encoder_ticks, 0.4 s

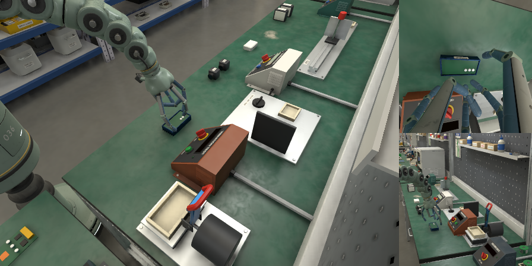R joints 20 23 -15 11 9 15 7, 726 -6 66, 35 -1 -94, 93 -5 35, 36, tips 0 36 128, 71 -23 191, 11 15 191, -11 15 191, -71 -23 192. Torso joints 204. Camera 708 -641 655, 10 66 -74, 99 -16 -1
2274,2307,1881,2172,2153,2220,2129,36,0,36,128,71,-23,191,11,15,191,-11,15,191,-71,-23,192,204

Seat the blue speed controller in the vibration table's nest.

2221,2311,1889,2168,2016,2231,2445,36,0,36,127,70,-23,192,10,15,191,-10,15,191,-71,-23,192,204
